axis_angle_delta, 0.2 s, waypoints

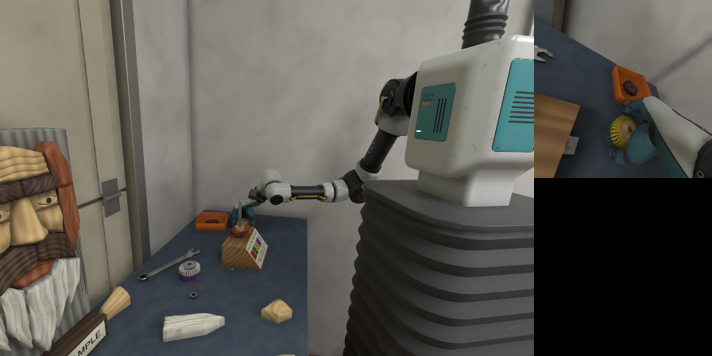R 418 -453 860, 0 0 -100, 80 -60 0, 49, tips 15 14 124, 24 78 125, 6 78 125, -10 40 63, -21 39 57. Base. Camera 494 480 1275, -17 -96 -23, -99 16 4

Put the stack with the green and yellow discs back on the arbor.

position: 0.5 3.0 11.0; rotation: 0.01 -0.03 1.00 5.1; gripper: 3.4; thumb: 0.0 1.1 -0.1; index: 0.0 -0.5 0.0; middle: 0.0 -0.6 -0.1; ring: 0.0 0.1 -0.7; little: 0.0 0.1 -0.5
base: 0.0 0.0 0.0
